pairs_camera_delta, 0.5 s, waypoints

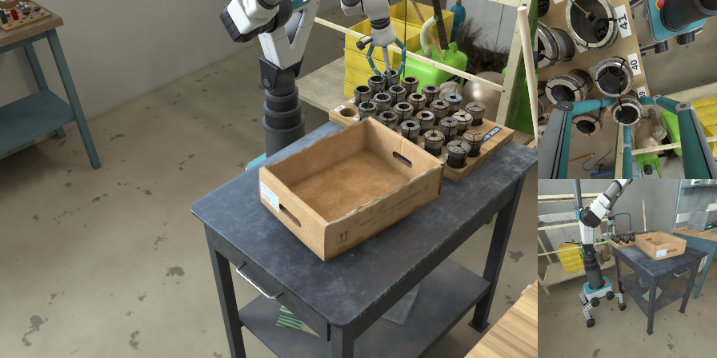R 401 -338 1849, 29 67 68, 7 -73 68, 51, tips 0 -33 199, 26 15 199, -28 16 199. Base. Camera 1771, -8 -78 -62

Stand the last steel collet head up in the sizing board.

position x=-6 y=-59 z=-79 rotation rx=+0.0 ry=-0.2 rz=+0.4 grip=+22 thumb thumb_x=+0 thumb_y=-13 thumb_z=+0 index index_x=+12 index_y=+8 index_z=+0 middle middle_x=-11 middle_y=+6 middle_z=+0 | base forward=+0 left=+0 turn_left=+0.0
